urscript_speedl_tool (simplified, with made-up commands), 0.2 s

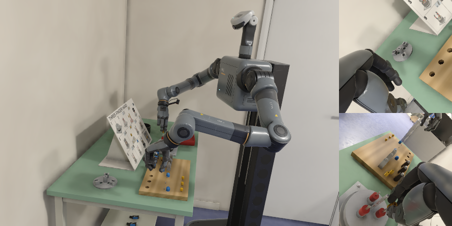R 10 548 1498, -1 100 -6, -2 -6 -100, 2, tips 17 37 123, 24 56 124, 6 53 124, -13 42 57. L -9 507 951, 0 100 0, 90 0 -44, 23, tips 16 -27 124, 25 -67 125, 6 -66 125, -13 -40 67. Base. Camera 679, 2 29 96, 100 -8 0

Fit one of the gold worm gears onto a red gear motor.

right: speedl(in_tool([0.002, -0.006, 0.011, -0.01, 0.08, 0.00]), a=5)
right: rq_move(255)
right: set_thumb([0.000, 0.000, 0.000])
right: set_index([0.000, 0.000, 0.000])
right: set_middle([0.000, 0.000, 0.000])
right: set_ring([0.000, 0.000, 0.000])
left: speedl(in_tool([0.000, 0.000, 0.000, 0.00, 0.00, 0.00]), a=5)
left: rq_move(194)
left: set_thumb([0.000, 0.000, 0.000])
left: set_index([0.000, 0.000, 0.000])
left: set_middle([0.000, 0.000, 0.000])
left: set_ring([0.000, 0.000, 0.000])
set_base([0.000, 0.000, 0.00])
